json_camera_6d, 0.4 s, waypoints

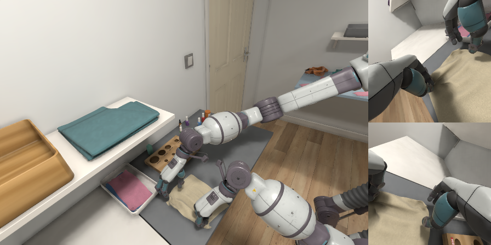R -51 306 789, 1 85 52, -83 30 -48, 54, tips 21 21 153, 30 95 155, 6 95 155. L 87 389 706, 2 81 58, 86 -31 41, 0, tips 21 -53 153, 30 -66 154, 6 -67 154. Base. Camera 755, -9 -82 -57
{"right": {"position": [-0.051, 0.306, 0.789], "rotation": [0.565, 0.427, -0.706, -0.825, 0.305, -0.475], "gripper": 0.054, "thumb": [0.021, 0.021, 0.153], "index": [0.030, 0.095, 0.155], "middle": [0.006, 0.095, 0.155]}, "left": {"position": [0.087, 0.389, 0.706], "rotation": [-0.514, -0.493, 0.702, 0.858, -0.314, 0.407], "gripper": 0.000, "thumb": [0.021, -0.053, 0.153], "index": [0.030, -0.066, 0.154], "middle": [0.006, -0.067, 0.154]}, "base": [0.000, 0.000, 0.000]}

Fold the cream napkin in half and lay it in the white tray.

{"right": {"position": [-0.051, 0.306, 0.789], "rotation": [0.565, 0.427, -0.707, -0.825, 0.305, -0.475], "gripper": 0.054, "thumb": [0.021, 0.021, 0.153], "index": [0.030, 0.095, 0.155], "middle": [0.006, 0.095, 0.155]}, "left": {"position": [0.065, 0.401, 0.692], "rotation": [-0.521, -0.488, 0.700, 0.854, -0.308, 0.421], "gripper": 0.000, "thumb": [0.022, -0.057, 0.151], "index": [0.030, -0.063, 0.153], "middle": [0.006, -0.065, 0.153]}, "base": [0.000, 0.000, 0.000]}
